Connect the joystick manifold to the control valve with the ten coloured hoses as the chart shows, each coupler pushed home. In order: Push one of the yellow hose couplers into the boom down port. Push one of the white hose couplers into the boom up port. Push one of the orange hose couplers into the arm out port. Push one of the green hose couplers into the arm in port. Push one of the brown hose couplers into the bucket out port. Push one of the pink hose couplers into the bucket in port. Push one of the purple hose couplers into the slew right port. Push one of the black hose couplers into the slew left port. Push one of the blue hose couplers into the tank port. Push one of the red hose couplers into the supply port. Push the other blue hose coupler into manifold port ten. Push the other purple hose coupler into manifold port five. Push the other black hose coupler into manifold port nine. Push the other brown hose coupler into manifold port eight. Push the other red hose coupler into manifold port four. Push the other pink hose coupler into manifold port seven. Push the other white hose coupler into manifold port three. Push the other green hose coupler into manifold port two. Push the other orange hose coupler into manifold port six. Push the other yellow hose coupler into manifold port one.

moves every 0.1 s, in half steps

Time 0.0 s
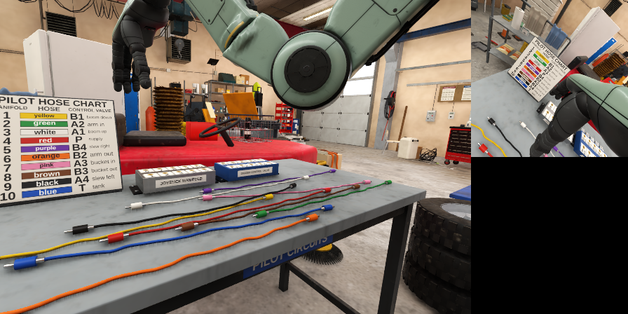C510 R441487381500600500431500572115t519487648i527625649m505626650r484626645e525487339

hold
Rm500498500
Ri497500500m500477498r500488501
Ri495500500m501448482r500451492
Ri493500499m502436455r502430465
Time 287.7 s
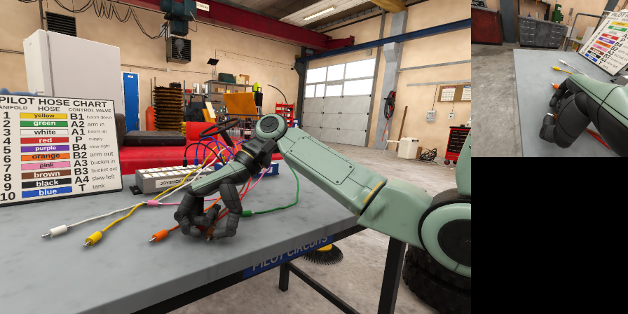C510 R486563355497592461400500509011t522535629i523578630m508553589r487549580e578537323

R503510527
R502508530
R503508527
R503510516m500500501
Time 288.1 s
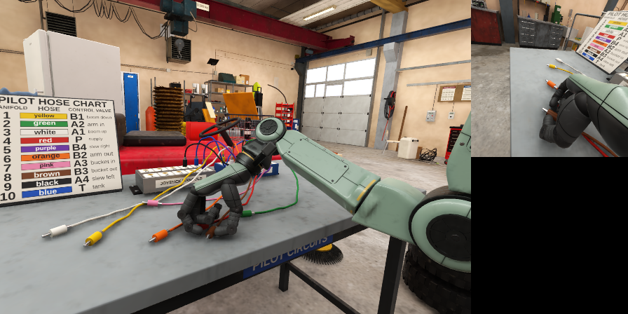C510 R486564361496592461400499508011t522535629i524578630m508553589r487549580e576536326

hold
R501510502m499500501
Ri499500501m499500501
R503510501
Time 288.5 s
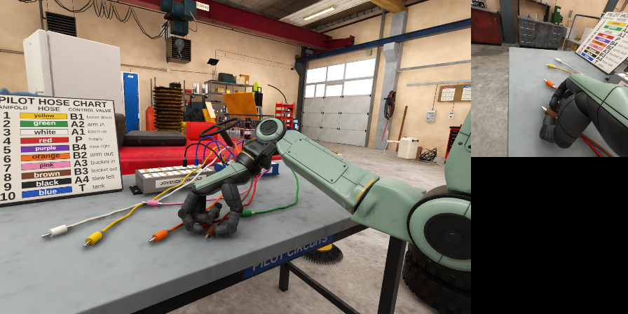C510 R486564362496592461400499508011t522535629i524578630m507553589r487549580e576536326

Rm500500502
hold
R501510502498502496500
hold
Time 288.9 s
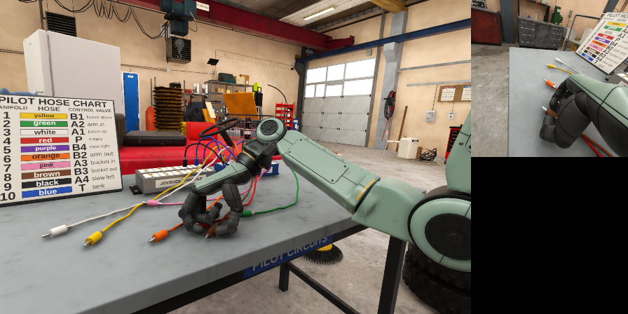C510 R486564362495592462400499508011t522535629i523578631m507552590r487549580e576536326

hold
hold
R503508507
R503506512m501500501
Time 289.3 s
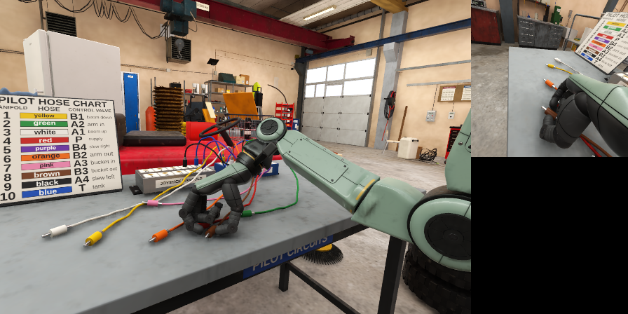C510 R487564363496592462400499509011t522535629i523578631m508552590r487549580e576536326

R501508513i499499500
R501510508
hold
hold
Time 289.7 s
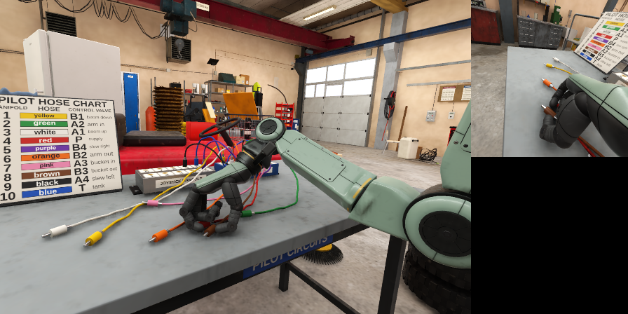C510 R486564364496592462400499509011t522535629i523578631m508552590r487549580e576536327

hold
Rt500503500i500496500m499500500
R503508501t500505500i501494500
hold
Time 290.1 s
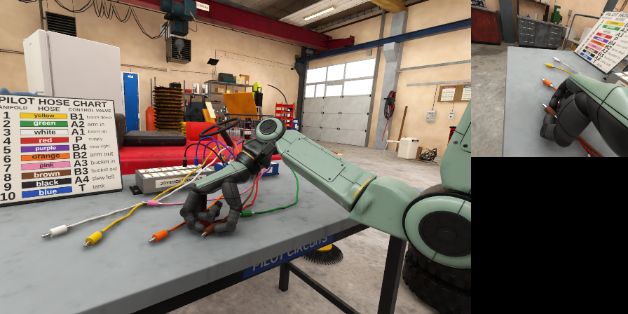C510 R486564364496592462400499509006t522538629i524575631m508552589r487549580e575536327

Ri501494500
Rt500500498i500496497
Rt502509494i502489493m500500497r500500497
Rt503518490i503483489m501500496r500500496
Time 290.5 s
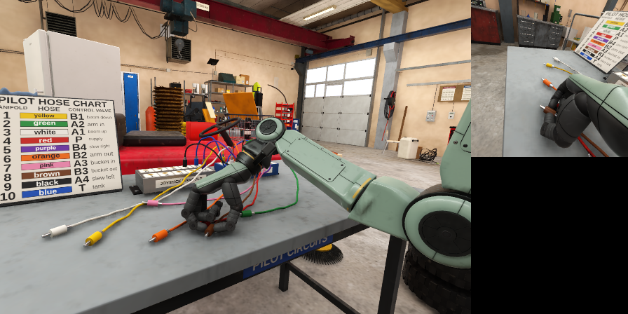C510 R487564364496592462400499509002t523540627i525570629m507552588r487549578e575536327

Rt502519490i503483490
R502506499t502519491i503482491m500500496r500500497
Rt503520491m500500496r500500497
Rt503520490i501481490m500500496r500500497
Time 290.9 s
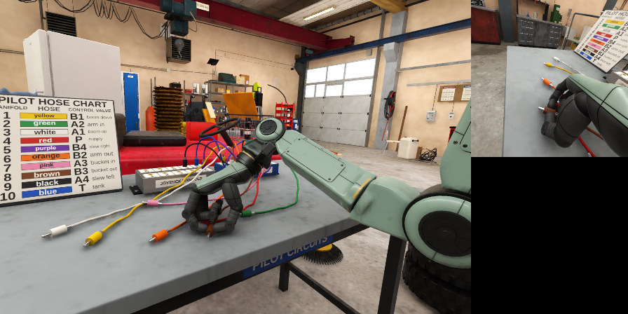C510 R487564364496592461400500509001t522542627i526570630m508553582r487549574e576536327

Ri502481489m500500496r500501497
Rm500500496r500501497
hold
Rt504520489m500500497r500501497
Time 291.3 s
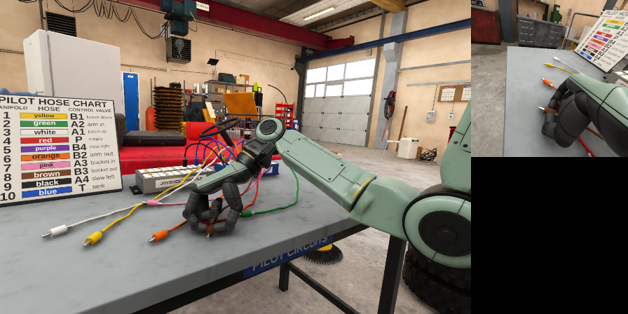C510 R487564364496592461400500509000t521542628i524569630m508553578r487550570e575536327

hold
R500500500m500501498r500501498
R500492500
R499474503502500499500
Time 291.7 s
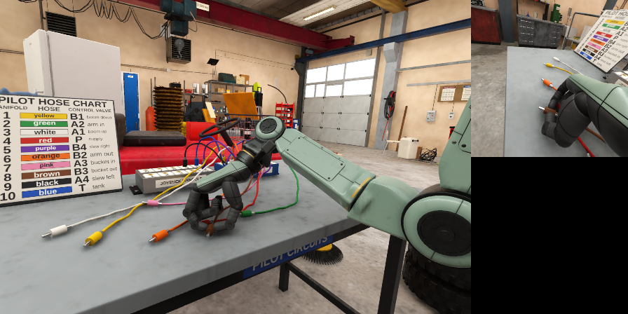C510 R487563364497592461400500509001t521542628i524569630m508554576r487551568e575536327

R495454509504500498500t504517491i503484490m500501499r500501499
R486444523512502497500t504516492i503485491
R475442543524504496500t504518490i502483489m500500499
R463448566536504493500t504520488i500481487
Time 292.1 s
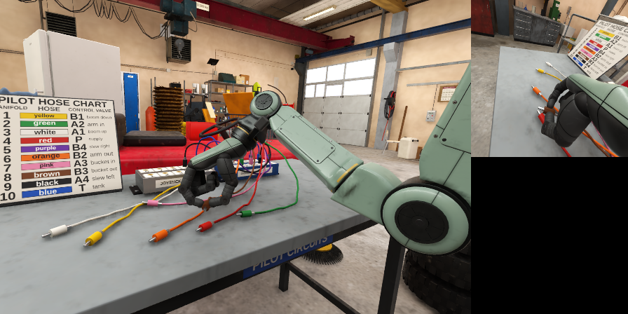C510 R483551372498597475401501511001t522542628i527569631m508554575r487552567e570535332

R452456583544506492500t504519489i501482488
R447462592550508490500
R446464592553508491500t504520489
R444464593554508490500
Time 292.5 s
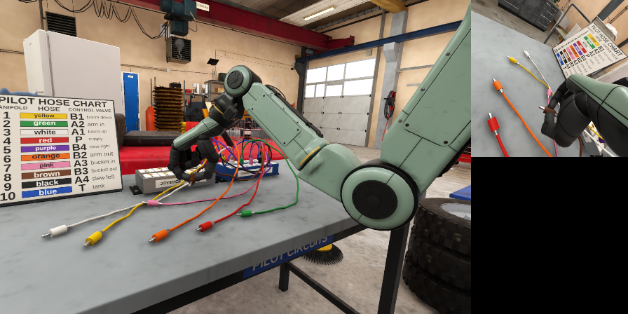C510 R471542394505599511402503518001t522542628i524569630m508554575r487552567e557530340

R445466595555508492500
R445468595555506492500
R445470595554506490500
R445470595555508492500
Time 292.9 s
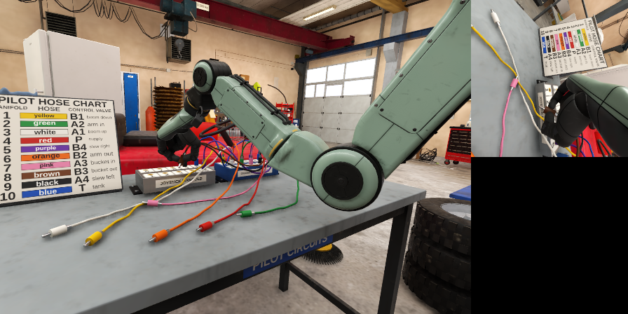C510 R459535417514586548403502525001t522542628i524569630m508554575r487552567e545524344

R445470597557508491500
R445472597557506491500
R445474597555506492500
R451484590551506492500
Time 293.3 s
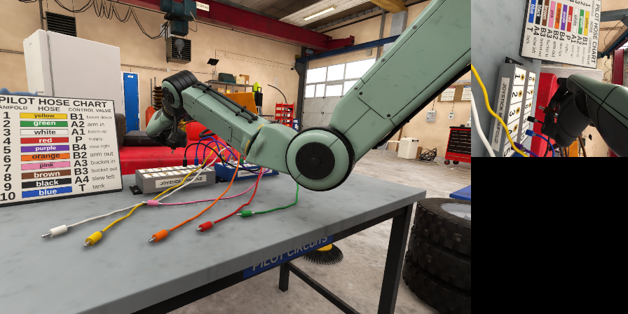C510 R448527440524559577405498531001t522542628i524569630m508554575r487552567e535518347

R458494581545504494500
R470516567535500496500
R481538553524500496500
R492554538514500498500
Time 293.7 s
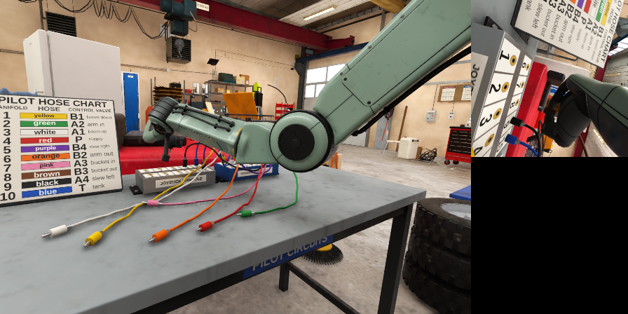C510 R442531455529539587406495533001t522542628i524570631m508554575r487552567e528511351

R500560522506498500500
R505552511
R504534505t504518490i504483489
R501518502t504519490i504482489
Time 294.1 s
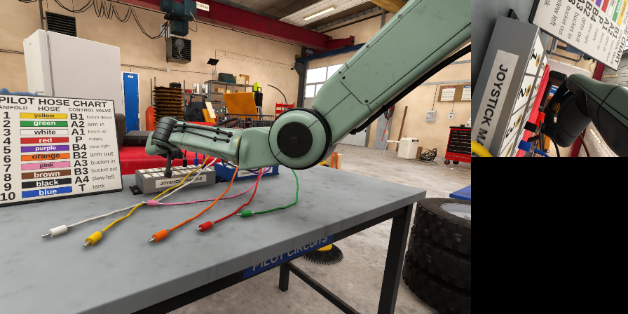C510 R442540457528538588406494532001t523542628i524569630m508554575r487552567e528511352

Rt503515493i503486492
Rt502510495i502490494m500501499r500501498
Rt502508496i501492495m500500499r500501499
hold
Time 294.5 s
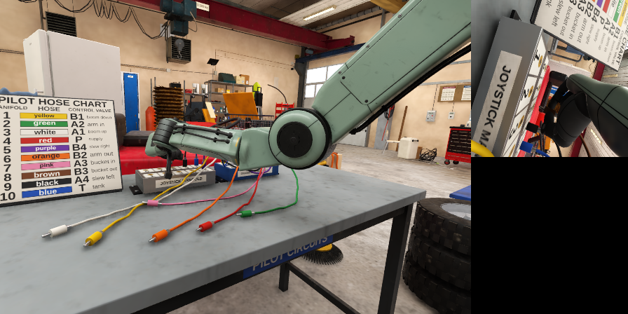C510 R442540457528538588406494532001t523542628i524570630m508555574r487553566e528511352

Rm500500501
hold
hold
R502506499497500493500
R502512499495500487500r500499501
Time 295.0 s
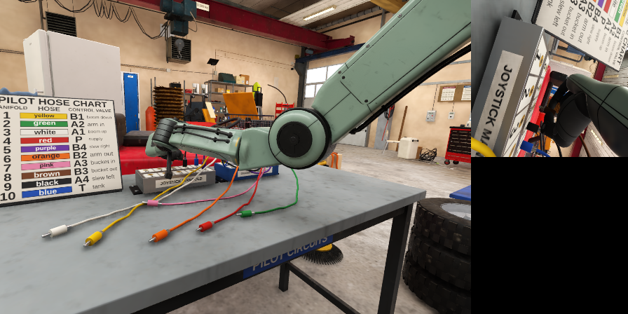C510 R443541457529538588405497532002t523542628i524570630m508555575r487553566e528510352

R501516497495500487500
R501518497496500491500
R500516500498500494500
R500510500
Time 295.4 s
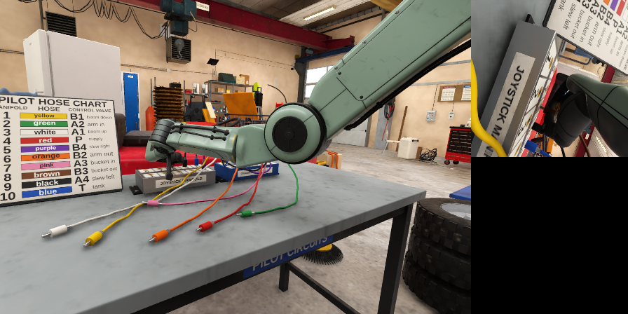C510 R443544457532538587405504532002t523542628i524570630m508555575r487552567e526508353

R502508499t502510495i502490494m500499500
Rt502513494i502488493
Rt503515493i503486492
Rt503517492i503484491
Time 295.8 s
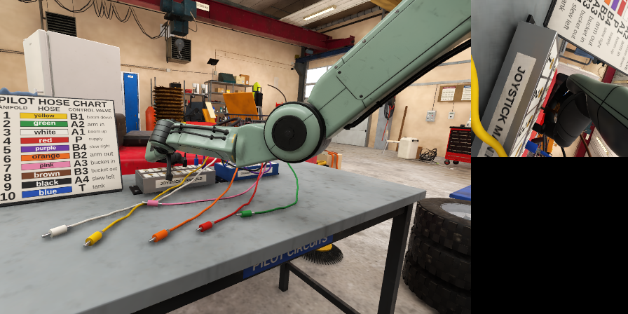C510 R443544457531538587405504532001t523542628i524570630m508554575r487552567e526508353

R502508499500500500500t504520489i504481488
R504514498502500504500i502479486
R506520498501500508500i500478484
R504522500502500510500t505519488i503478485
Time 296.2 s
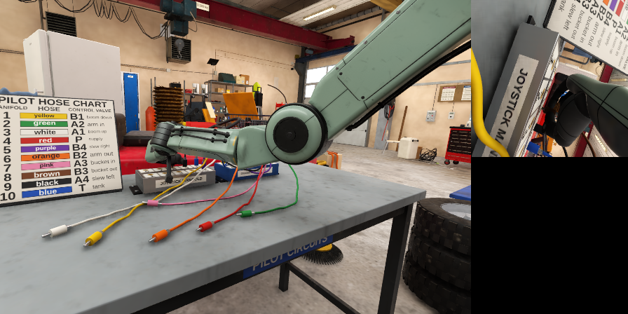C510 R443545457530538587405500532000t522543628i525570631m508554575r487552567e527509353

R503520503504500509500
R503524501504500509500i504479487
R504526500501500508500
R504530500500500506500
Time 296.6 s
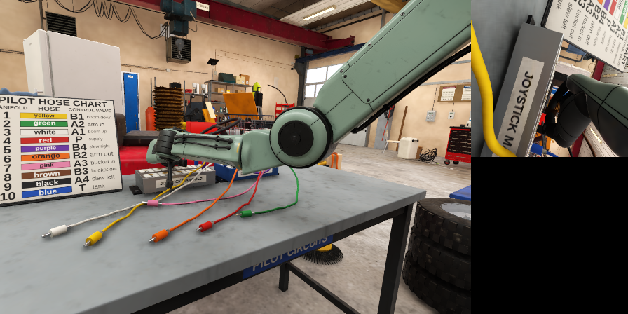C510 R443546457527538588406492532001t521542627i524570631m508554575r487552567e528510352

R503530503502500504500t504520489
R503532503501500502500
R503532503
R503530503
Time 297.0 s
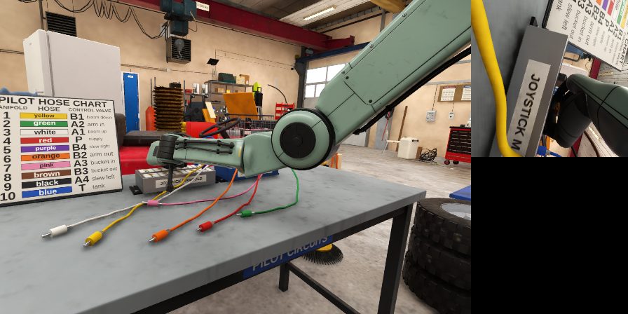C510 R443548457526538589406489532000t519542627i524570631m508554575r487552567e529511352

hold
hold
hold
R503514503496500491500
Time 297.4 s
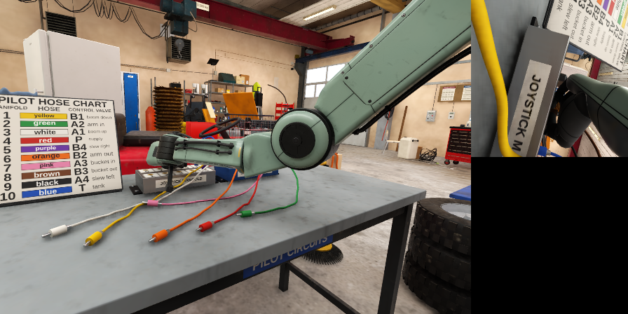C510 R443548456526538589406490532000t519543627i524570631m508554575r487552567e529511352

R502506504493500483500
R500498504494500481500
R501492502495500483500
R501492502495502489500
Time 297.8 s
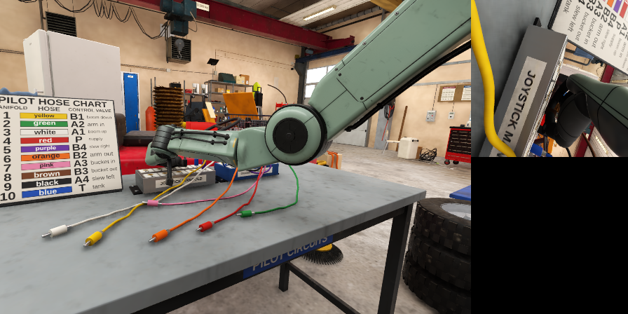C510 R443547457531538587405504532000t521542627i524570631m508554575r487552567e527509353

hold
R503494501500500500500
hold
Rt502516491i503484490
Rt501505497i501494497
